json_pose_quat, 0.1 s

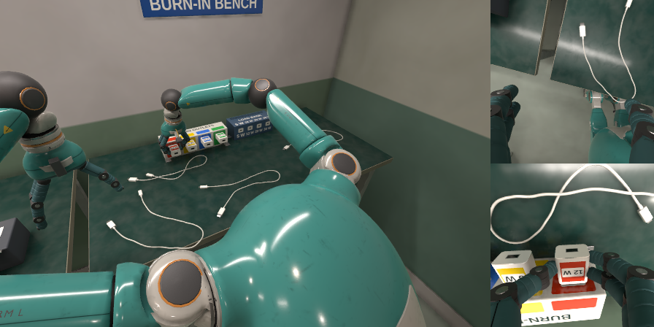R 673 -35 69, 27 1 -96, 19 98 6, 33, tips 0 -25 145, 12 26 146, -12 25 146. L 390 301 225, -1 0 -100, 0 -100 0, 126, tips 0 75 145, 12 -74 147, -12 -74 147. Base. Camera -93 260 600, 59 -52 -62, -65 -76 2
{"right": {"position": [0.673, -0.035, 0.069], "rotation": [0.135, 0.098, 0.986, 0.016], "gripper": 0.033, "thumb": [0.000, -0.025, 0.145], "index": [0.012, 0.026, 0.146], "middle": [-0.012, 0.025, 0.146]}, "left": {"position": [0.390, 0.301, 0.225], "rotation": [0.000, 1.000, 0.001, -0.003], "gripper": 0.126, "thumb": [0.000, 0.075, 0.145], "index": [0.012, -0.074, 0.147], "middle": [-0.012, -0.074, 0.147]}, "base": [0.000, 0.000, 0.000]}

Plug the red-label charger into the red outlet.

{"right": {"position": [0.687, -0.039, 0.068], "rotation": [0.140, 0.099, 0.985, 0.018], "gripper": 0.018, "thumb": [0.000, -0.002, 0.136], "index": [0.012, 0.006, 0.140], "middle": [-0.012, 0.006, 0.140]}, "left": {"position": [0.391, 0.301, 0.224]}}
